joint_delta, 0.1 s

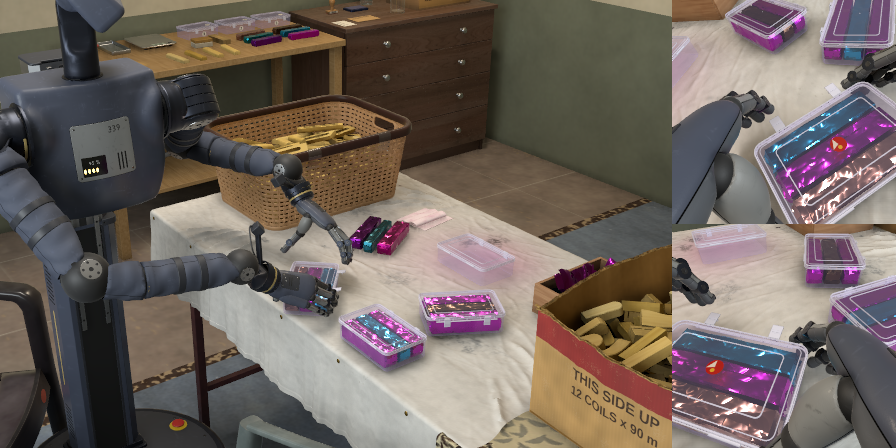R joints 45 -14 -90 67 48 -31 47, 320 347 38, -43 44 -79, 67 74 5, 96, tips 15 -18 121, 21 115 119, 4 110 124, -12 104 122, -28 98 105. L joints -57 14 48 131 58 -50 17, 223 438 71, 19 -33 -93, -81 -58 4, 96, tips 15 29 113, 21 -122 113, 4 -123 115, -13 -123 111, -29 -119 90. Torso joints 699. Camera 1790 -624 1035, -74 53 -42, 58 81 0

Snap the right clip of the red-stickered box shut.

R500499500497502501498500t501516503i500492503m500493501r500501500l499506497 L500501500499501500500500t500500500i500499500m500500501r500500500l500500501
